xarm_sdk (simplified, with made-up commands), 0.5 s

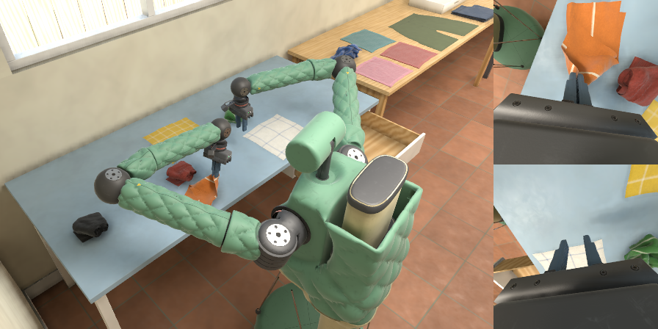R 621 -262 941, 0 0 -100, 99 -12 0, 30. L 539 14 886, -4 27 -96, 99 15 0, 2. Base. Camera -353 895 2031, 48 -58 -66, -78 -63 -1
right.set_servo_cartesian([620.8, -261.8, 940.6, -179.9, -0.1, 83.2])
right.set_gripper_position(230)
left.set_servo_cartesian([539.5, 13.9, 886.0, 180.0, -15.9, 98.4])
left.set_gripper_position(14)
base.move(0.0, 0.0, 0.0)

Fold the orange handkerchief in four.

right.set_servo_cartesian([620.8, -261.9, 940.7, -179.9, -0.1, 83.2])
left.set_servo_cartesian([545.6, -18.0, 848.4, 179.9, -20.2, 98.5])
left.set_gripper_position(0)
